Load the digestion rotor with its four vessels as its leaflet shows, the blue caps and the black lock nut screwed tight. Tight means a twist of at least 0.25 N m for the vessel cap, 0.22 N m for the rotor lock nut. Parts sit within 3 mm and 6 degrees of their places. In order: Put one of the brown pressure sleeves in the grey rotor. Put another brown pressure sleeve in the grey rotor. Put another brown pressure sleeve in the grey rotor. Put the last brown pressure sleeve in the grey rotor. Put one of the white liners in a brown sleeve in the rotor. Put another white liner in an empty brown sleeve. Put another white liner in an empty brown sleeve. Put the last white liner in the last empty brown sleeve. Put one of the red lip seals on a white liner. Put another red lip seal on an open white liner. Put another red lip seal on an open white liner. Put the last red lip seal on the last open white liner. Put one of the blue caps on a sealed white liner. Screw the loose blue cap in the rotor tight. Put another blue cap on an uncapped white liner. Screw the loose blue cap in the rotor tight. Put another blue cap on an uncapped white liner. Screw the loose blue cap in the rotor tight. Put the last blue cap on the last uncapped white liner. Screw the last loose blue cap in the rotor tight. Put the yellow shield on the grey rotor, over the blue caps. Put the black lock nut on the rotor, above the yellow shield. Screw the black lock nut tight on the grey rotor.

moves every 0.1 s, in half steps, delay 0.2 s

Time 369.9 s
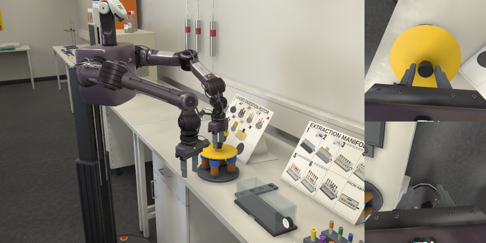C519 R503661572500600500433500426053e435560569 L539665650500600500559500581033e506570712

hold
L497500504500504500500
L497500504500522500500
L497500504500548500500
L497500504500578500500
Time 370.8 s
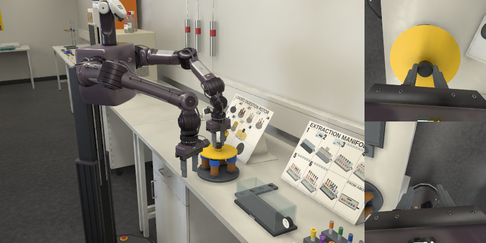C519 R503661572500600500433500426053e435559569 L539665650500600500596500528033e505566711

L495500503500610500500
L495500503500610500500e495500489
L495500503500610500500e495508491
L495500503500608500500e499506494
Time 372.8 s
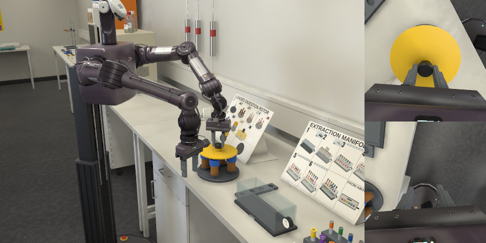C519 R503661572500600500433500426053e435559569 L539665650500600500409500541033e504561709

hold
hold
hold
L497498504500500500500
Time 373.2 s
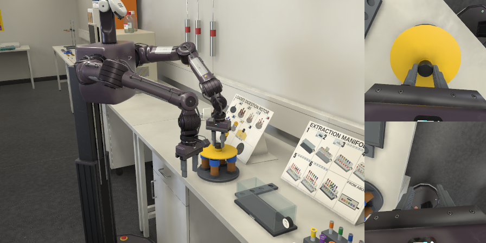C519 R503661572500600500433500426053e436559569 L539665650500600500415500552033e504561709

hold
hold
hold
L497498504500500500514
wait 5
L497492504
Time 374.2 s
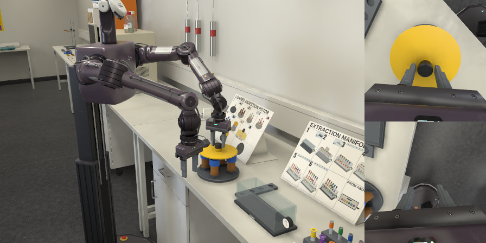C519 R503661571500600500433500426053e435558569 L539665650500600500415500552047e504561709

L497476504500502500500
L492458506500502500539
L481442512
L467434519
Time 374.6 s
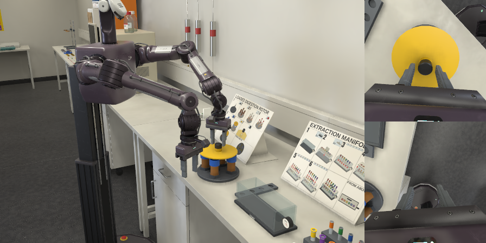C519 R503661571500600500433500426053e436558569 L539660650500600500415500553061e505558710

L447436529500498500500
L431438537
L428440539501496502500
L429444538
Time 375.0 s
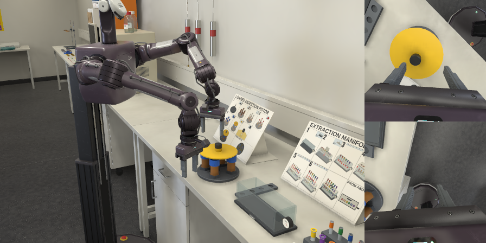C519 R503661572500600500433500426053e436558569 L528646655501600500415501552086e506547722

L436450532
L446460527500498500500
L461470520
L474480515
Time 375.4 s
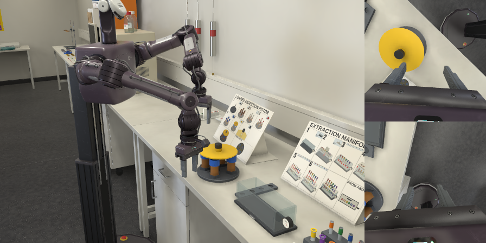C519 R503661572500600500433500426053e436559569 L515636662501600500414501550086e505541732

L487490509
hold
hold
hold
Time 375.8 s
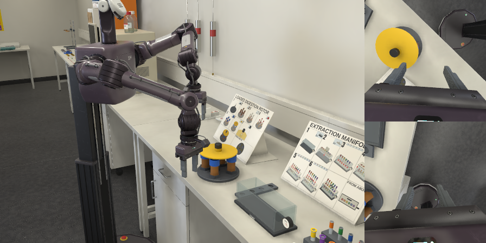C519 R503661572500600500433500426053e436559569 L512633663500600500414500550086e505539734

hold
hold
hold
hold
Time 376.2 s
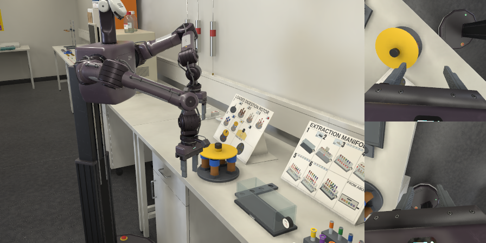C519 R503661572500600500433500426053e436559569 L512633663500600500414500550086e505539734

hold
hold
hold
hold
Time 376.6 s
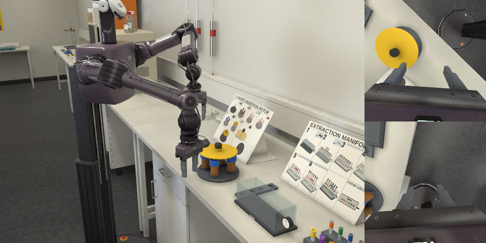C519 R503661572500600500433500426053e436559569 L512633663500600500414500550086e505539734

done
